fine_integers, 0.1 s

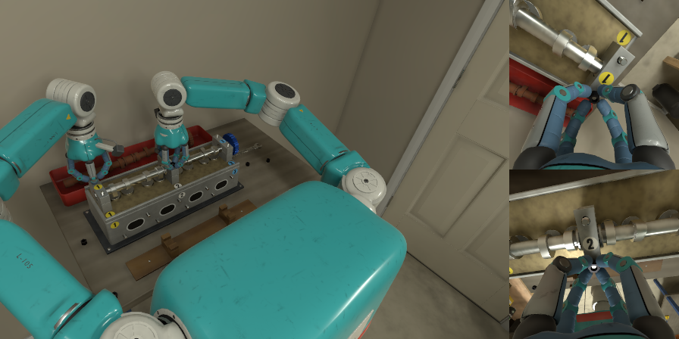R 469 -36 168, 0 0 -100, -83 -56 0, 11, tips 0 -12 124, 13 0 124, 0 12 124, -12 0 124. L 530 150 168, 0 0 -100, -98 22 0, 17, tips 0 15 123, 14 0 123, 0 -15 123, -14 0 123. Base. Camera -132 300 732, 52 -57 -64, -66 -74 12
46878,-3570,16769,27765,-14669,44,1080,0,-1232,12371,1277,0,12355,0,1188,12381,-1236,0,12410,52975,15020,16787,-19650,24483,48,1660,0,1525,12280,1393,0,12272,0,-1475,12262,-1432,0,12303,0,0,0

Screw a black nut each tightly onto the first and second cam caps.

46883,-3599,16713,24784,-19262,23,0,0,-739,12060,623,0,11954,0,495,11932,-501,0,11954,52981,15013,16732,-23706,20486,-7,1869,0,1679,12306,1612,0,12250,0,-1563,12268,-1620,0,12261,-4,-1,2
